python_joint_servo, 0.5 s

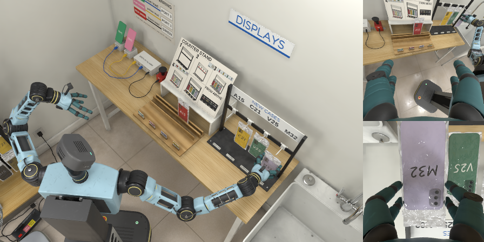R joints -21 51 82 72 68 -50 -124, 274 -873 217, 74 -62 -26, 64 77 0, 81, tips 19 -48 131, 19 49 131, -19 49 131, -19 -48 131. L joints 95 41 -39 109 -69 90 -65, 383 52 426, 22 -71 -67, -85 -48 23, 112, tips 19 66 131, 19 -66 131, -19 -66 131, -19 66 131. Torso joints 661. Base. Camera -443 -476 1587, 56 4 -83, 9 -100 1
right.servo_j([-0.361, 0.892, 1.425, 1.259, 1.190, -0.881, -2.165])
right.gripper.move(0.081)
right.move_thumb(0.019, -0.048, 0.131)
right.move_index(0.019, 0.049, 0.131)
right.move_middle(-0.019, 0.049, 0.131)
right.move_ring(-0.019, -0.048, 0.131)
left.servo_j([1.658, 0.709, -0.687, 1.907, -1.199, 1.578, -1.134])
left.gripper.move(0.112)
left.move_thumb(0.019, 0.066, 0.131)
left.move_index(0.019, -0.066, 0.131)
left.move_middle(-0.019, -0.066, 0.131)
left.move_ring(-0.019, 0.066, 0.131)
torso.move(0.661)
base.move(0.000, 0.000, 0.000)

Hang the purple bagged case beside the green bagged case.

right.servo_j([-0.319, 0.965, 1.368, 1.135, 1.226, -0.845, -2.219])
right.gripper.move(0.066)
right.move_thumb(0.019, -0.035, 0.131)
right.move_index(0.019, 0.029, 0.131)
right.move_middle(-0.019, 0.030, 0.131)
right.move_ring(-0.019, -0.032, 0.131)
